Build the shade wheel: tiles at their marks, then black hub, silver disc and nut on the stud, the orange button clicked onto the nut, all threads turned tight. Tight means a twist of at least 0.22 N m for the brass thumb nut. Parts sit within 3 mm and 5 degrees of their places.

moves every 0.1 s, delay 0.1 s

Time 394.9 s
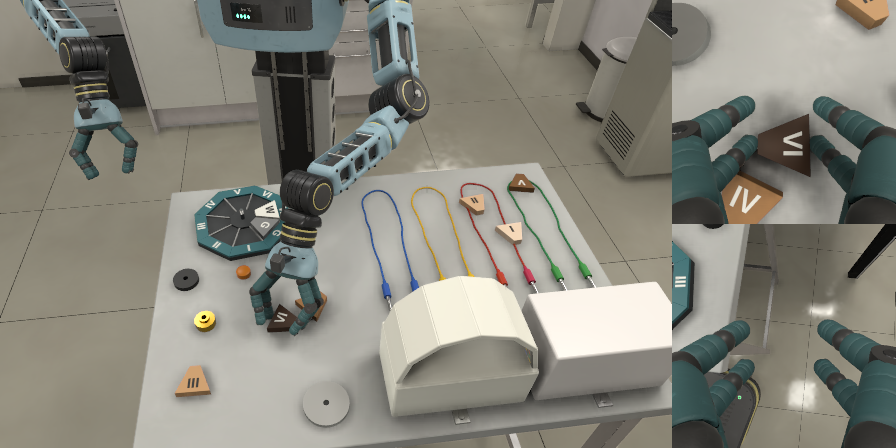C546 R385666453513583445403500477052t519466631i519534631m481534631r481466631e337604546 L475686377479578440406500533042t519529631i519471631m481470631r481530631e530642473

Lt500500501i500499500m500501500r500499500
L501495501
L501491501i500495501
L501485501m500501501
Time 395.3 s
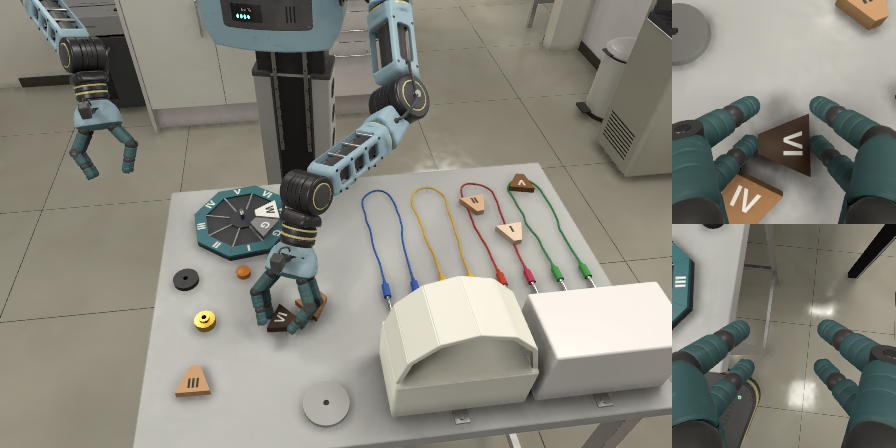C546 R385666453513583445403500477052t519466631i519534631m481534631r481466631e337604546 L475686377479578440406500533039t519528631i519473630m481470631r481530631e530642473

L501483501m500502501
L501486501r500498500
L501491501
hold
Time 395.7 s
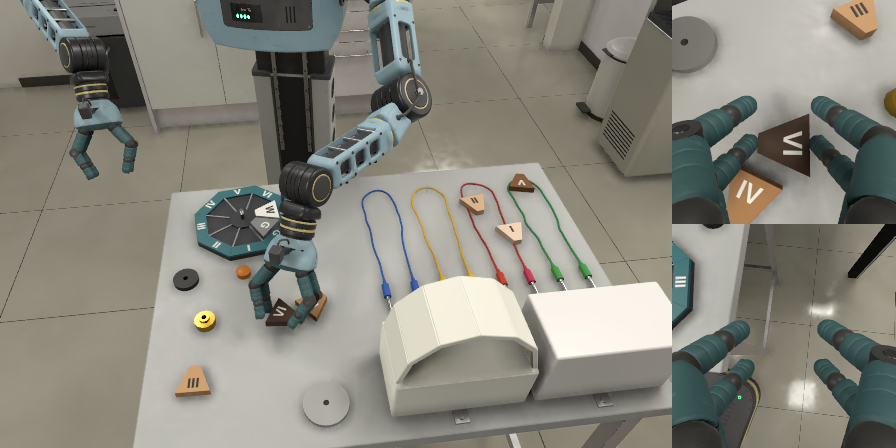C546 R385666453513583445403500477052t519466631i519534631m481534631r481466631e337604546 L475681377479578440406500533041t519529631i519471631m481470632r481530631e531641473

Lm500503499
Lr500497500
hold
Lm500503499
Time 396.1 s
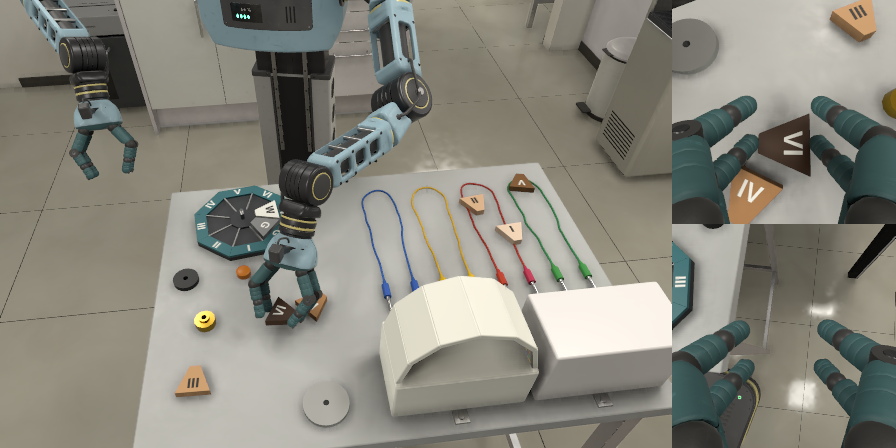C546 R385666453513583445403500477052t519466631i519534631m481534631r481466631e337604546 L475681377479578440406500533041t519529631i519471631m481470631r481530631e531641473

L501497501
L501492502
L500488506500503500500r500496499
L497487515500509500500
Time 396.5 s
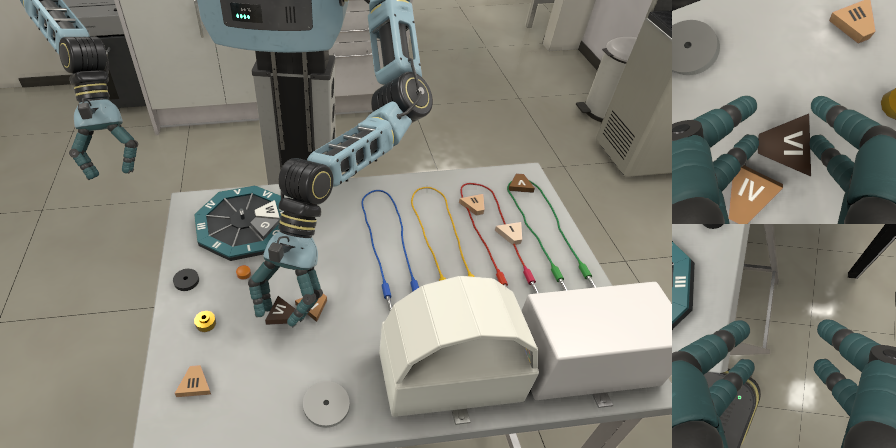C546 R385666453513583445403500477052t519466631i519534631m481534631r481466631e337604546 L475680377479578440406500533041t519529631i519471631m481471631r481530631e531640472

L495489524500515500500
L494492531500520500500
R501499501 L492495536500523501500m500504499e523508512
L492498538500525501500e522508512
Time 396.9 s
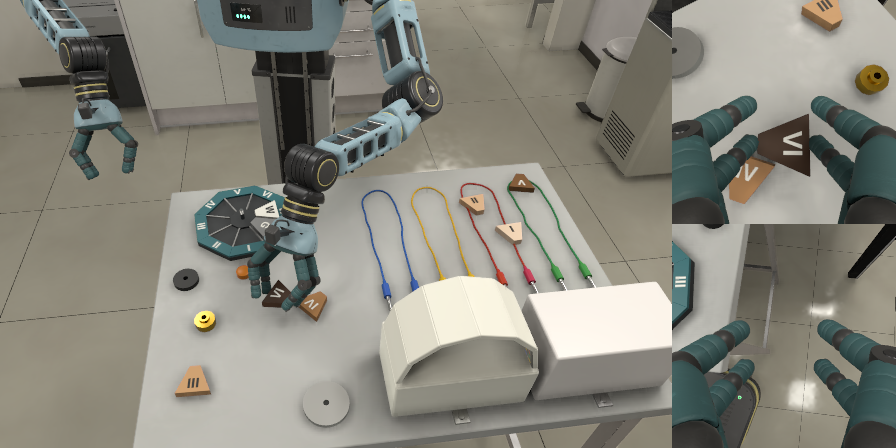C546 R385666453514583445403501477052t519466631i519534631m481534631r481466631e337604546 L473676384470578444412501548041t519529631i519471631m481470631r481529631e536641474

L491499538500526501500r500496499
L491499538500526500500
L491499538500526500500
L491499538500526500500
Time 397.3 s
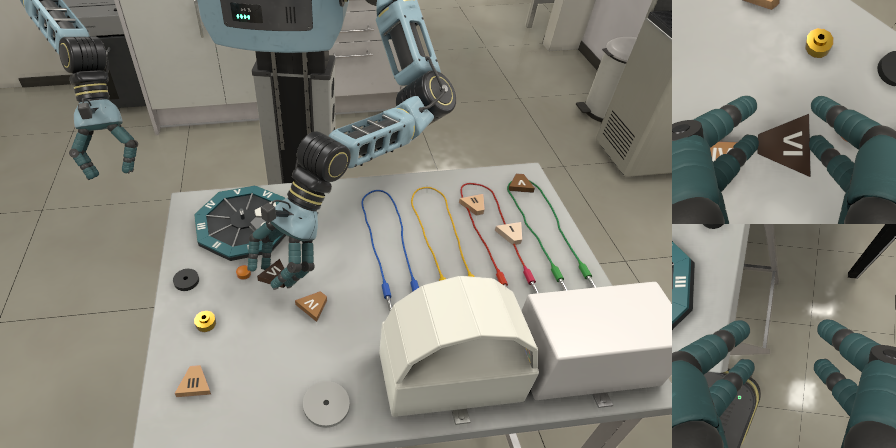C546 R385666453514583445403501477052t519466631i519534631m481534631r481466631e337604546 L470676396456577454428501570041t519529631i519471631m481470631r481529631e544643478

L491500538501526500500
L491500538501526500500m500505500r500495500
L491500537501526500500
L491500537500526501500
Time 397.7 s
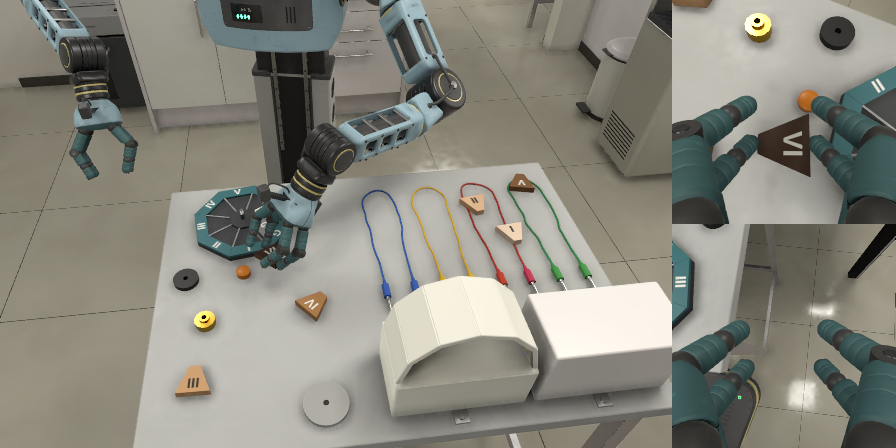C546 R385666453514583445403500477052t519466631i519534631m481534631r481466631e337604546 L467676408446578468450501587041t519529632i519471631m481470631r481529631e549643480

L491500537500525501500
L490499538500525501500r500495499
L490499538501525500500m500505499
L490499538501526500500
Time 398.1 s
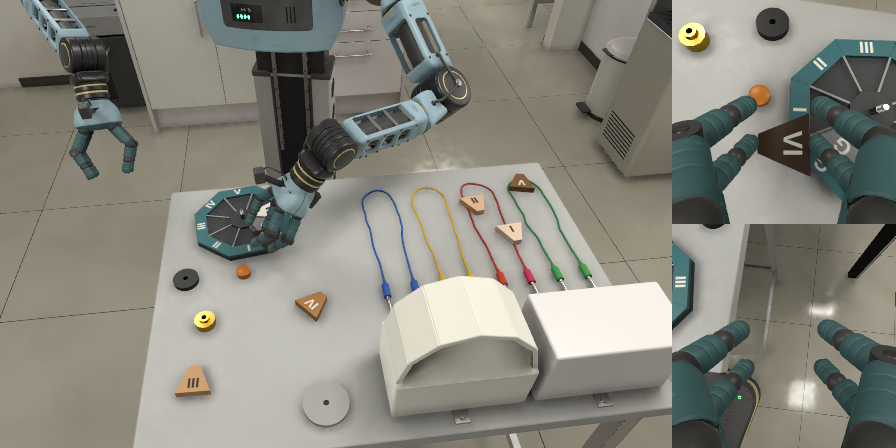C546 R385666453513583445403500477052t519466631i519534631m481534631r481466631e337604546 L463676420439577484475501597041t519529632i519471631m481471631r481529631e552643482

L490499537501526500500
L490500537500526500500
L490500537500526500500
L490499537500526500500e492503499
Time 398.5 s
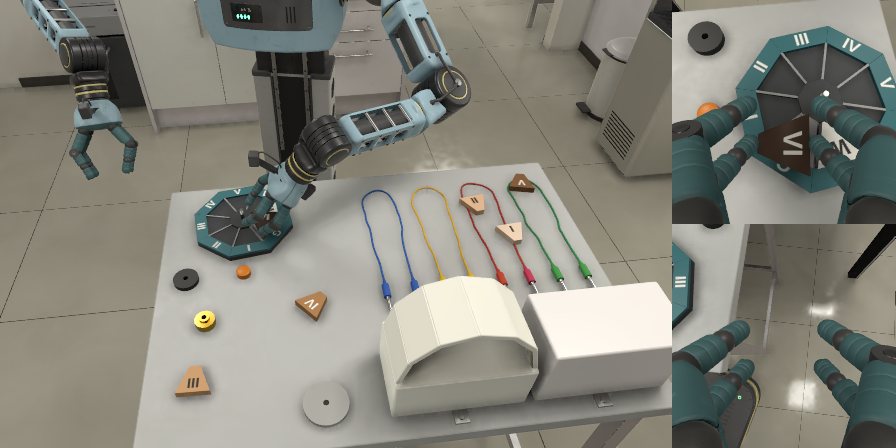C546 R385666453513583445403500477052t519466631i519534631m481534631r481466631e337604546 L460676432437578502503501600041t519529631i519471631m481471631r481529631e552643482

L490499538500525500500
L490500538501525500500
L490501537501525500500m500506498r500495498
L491502534501523500500
